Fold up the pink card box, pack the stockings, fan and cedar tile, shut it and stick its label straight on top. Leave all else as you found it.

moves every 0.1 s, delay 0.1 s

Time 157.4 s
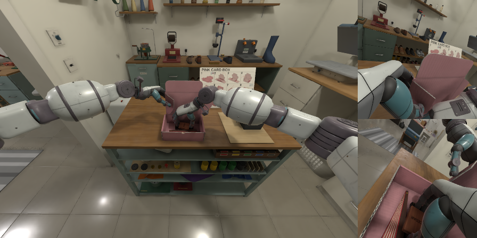C540 R506626388500600507403498525064t521512653i530595654m506597654e619569309 L485593401577562486484498401026t520463652i530418653m506416654e363557297 E500540

Lt501497500i500502500m500502500
Ri500502500 L500502502t501495499i500503499m500503499
Lt501494499i500503499m500503500
Lt501494499i500504500
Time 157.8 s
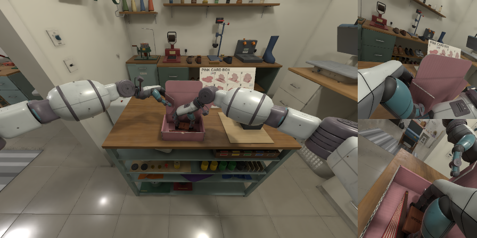C540 R505626388499600507403497525064t521512653i530595654m506597654e619570309 L486593402577562486483499401022t521462652i530420654m506418654e363557297 E500540

Lm500502500
Lt501495499i500504499m500502500
Lt500494499i500504499m500502500
Li500504499m500502500
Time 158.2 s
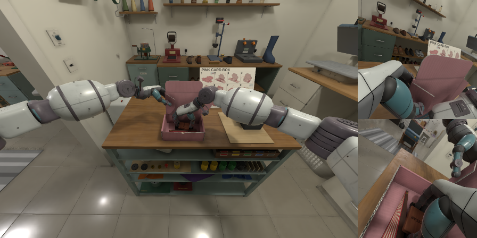C540 R505626388499600507403497525064t521512653i530596654m506597654e619570309 L486593402577562486484499401018t522460652i530422654m506421654e363557297 E500540

L500502503i500504499
L500503504t500495499i500505499m500502500
hold
L499503502t500495499
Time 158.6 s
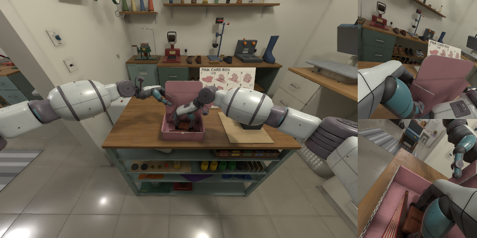C540 R505626388499600507403497525064t521512653i530596654m506597654e619570309 L486593402577562486484499401013t522457652i530424653m506423654e364557298 E500540

Lt500495499m500501500
Li500504500m500501500
Li500504499
hold
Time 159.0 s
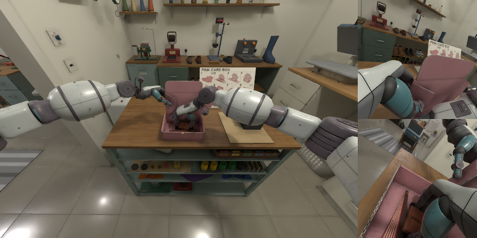C540 R505626388499600507403497525064t521512653i530596654m506597654e619570309 L485594402577562486484499401010t522455652i530425654m506424654e364557298 E500540

Lt499495499i500504499m500502500
hold
hold
Li499504499
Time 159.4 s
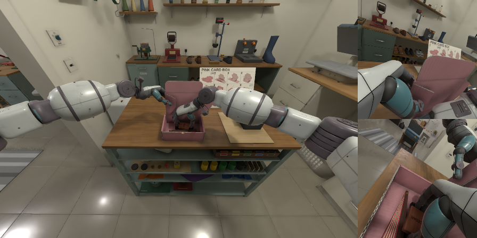C540 R505626388499600507403497525064t521512653i530596654m506597654e619570309 L485594402577562486484499401008t522454652i530426654m506426654e364557298 E500540

Lt499495499i499505499m500501500
Lt500494498m500502499
Lt500493497i500506498
Lt500492497i500506498m500502499
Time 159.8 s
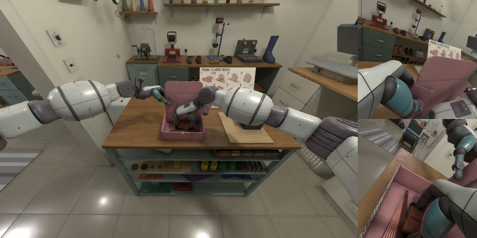C540 R505626388499600507403497525064t521512653i530596654m506597654e619570309 L485594402577562486484499401005t522453652i529427654m506428653e364557298 E500540

Lt500494498i500505498
Lt500498500i500501500m500500501
Lt500501500i500499500m500499500
Lt500501500i500499500m500498500
Lt500501500i500499500m500498500
Li500499500m500498500
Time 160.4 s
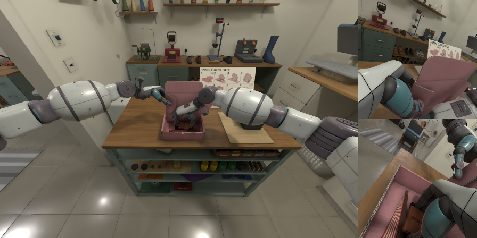C540 R505626388499600507403497525064t521512653i530596654m506597654e619570309 L485594402577562486484499401008t522455652i530426654m506427653e364557297 E500540

Lt500502500i500497500m500496500
Lt500507500i500494500m500494501
Lt499509500i500493500
Lt499509501i500496501m500496501
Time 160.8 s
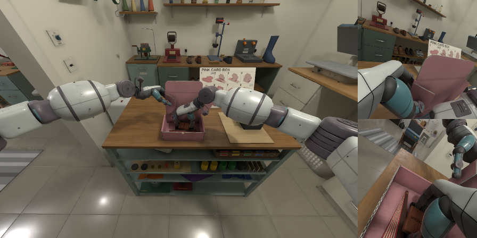C540 R505626388499600507403497525064t521512653i530596654m506597654e619570309 L485594402577562486484499401016t522459652i530422654m506423653e364557297 E500540

L498501502t500507501i500500501
L486501499i500501500
L472500496
L463499493501500500500t500499500e479500477
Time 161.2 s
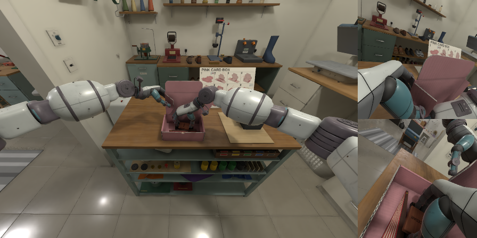C540 R505626388499600507403497525064t521512653i530596654m506597654e618570309 L483594402577562486483499401030t521469653i530419655m506419654e362558296 E500540

L462499490503500500500t500497500i500501500m500501500e478497476
L471502480506503504500t500493500i500504500m500504500e477497473
R501509500 L481504470510506509500e477495472
R501498501 L491504464513508511500t500494500i500504500m500505500e480491475
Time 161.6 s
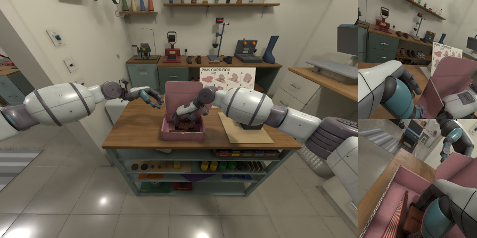C540 R506626388499600507403497525064t521512653i530596654m506597654e619570309 L469594396576564489483503402025t521466653i530420654m506420654e354557286 E500540

R501485499 L495505463513508512500t500495500i500504500m500504500
R504469494500501503500e511487496 L497505462513508512500t500497499i500501500m500501500
R509458485499503503500t500504500i500498500m500498500e519481491 L497503461514508512500t501487496i500508497m500504498
R519456478496506505500t501515499i500491499m500494499e528482483 L497504460514509512500t500499500i501500500m499500500
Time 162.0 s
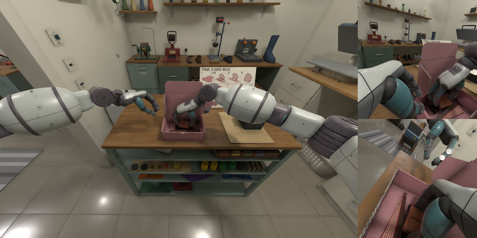C540 R507618386497600507403495526063t521514653i530597654m506598654e623565306 L465596379561579496470519407013t522459653i530425654m506425654e344552272 E500540

R527459476494509507500t502528496i500483497m500490497 L500505463513509512500t500494498i500504499m500502499
R537472482492512508500t503537493i500477496m500487497 L514507478513508512500t499506502i500496502m500499501
R543484488491514510500m500487497 L530508493513508512500t500501501i500501501m500503501
R547494493490516511500t502538492i499476495m500485497e536500462 L539509502513508512500t500500502i500502501
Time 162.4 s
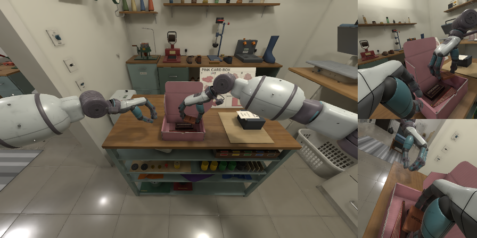C540 R516604378490599502407490537059t521516653i530595654m506596654e634561300 L466598368549587506457530415006t522454652i530428654m506427653e342552269 E500540

R548497494490516511500e534498461 L540509504513508512500t500497500i500505500m500505500
R547496493491515510500 L539508503513508512500t500496500i500505500m500505500
R545495493491515510500 L539508503513507512500t500495500i500505500m500505500
R541496497491516510500 L542513508511504513500i500505500m500504500e532513538
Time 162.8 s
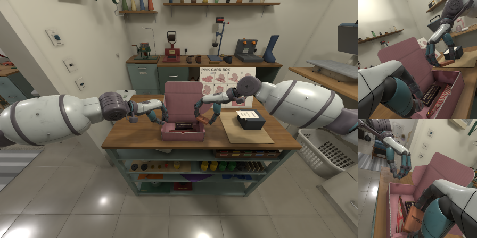C540 R534602375474596493420483557059t521516653i529595654m505596654e647561283 L481602369534592518442536427002t521454653i530431655m506432655e349555280 E500540

R537497501491516511500t502537492i500477495m501486497 L544518515508501513500t500498499i500502499m500501499e539513543
R532498505491515511500 L539523524500495511500t501485495i499511496m500506498e544512544
R529498508491515510500t502535493i500478496m501487497 L530527529493490508500t503473489i499519492m501510496e545511540
R525497510491515510500 L521526529489488506500t504470486i499521490m501510495e541507534
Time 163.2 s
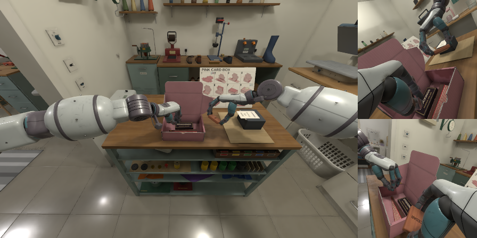C540 R549599374458590488437481576059t521516653i529595654m506596655e656561271 L497608375519595526435532431000t521449652i530435654m506436654e364560297 E500540

R523498511491516510500 L514526525487489504500t503479491i498516493m500505497e535504527
R521497512491516510500t502534494i500479496 L507522518488493502500t502486494i499510495m500502498e526501519
R520497513491516510500t502533494 L502519513489497501500t502494497i501506498m500499500
R518499514491516511500i500480496 L499517508490499501500t501502500i501501500m500497502
